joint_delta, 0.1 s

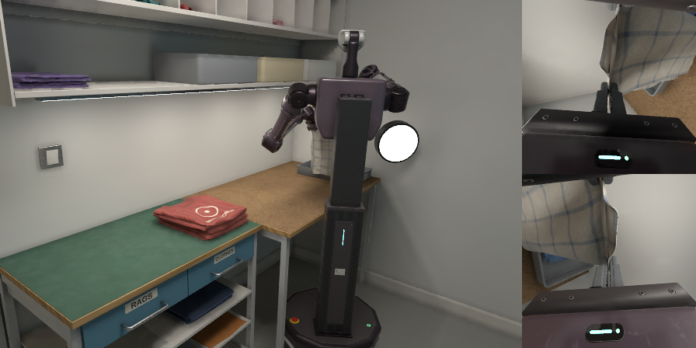R joints 112 -10 -126 90 -81 -31 124, 594 -22 1142, 81 -30 -50, 47 -17 87, 3. L joints 23 25 -25 109 -29 -52 -40, 633 85 1143, 81 -30 -50, -47 17 -87, 4. Torso joints 875. Base. Camera -1767 298 1517, 96 5 -28, 6 -100 3

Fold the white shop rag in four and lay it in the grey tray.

R500500500500500500501498 L500500500500500500500499 B500500500
